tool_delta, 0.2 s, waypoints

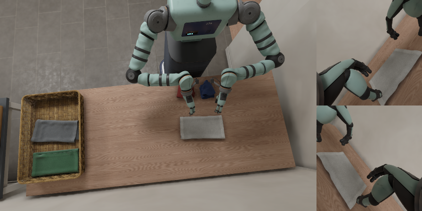R 179 1028 189, 6 97 -23, 25 -24 -94, 50, tips 12 8 105, 18 71 105, 3 70 105. L 340 1028 199, -3 97 -24, 11 24 96, 49, tips 13 -8 105, 18 -70 106, 3 -70 106. Base. Camera 1186, -1 98 20, 100 1 0

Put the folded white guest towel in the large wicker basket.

R501501501499500499501t500500500i500500500m500500500 L500499504500500500499t500500500i500500500m500500500
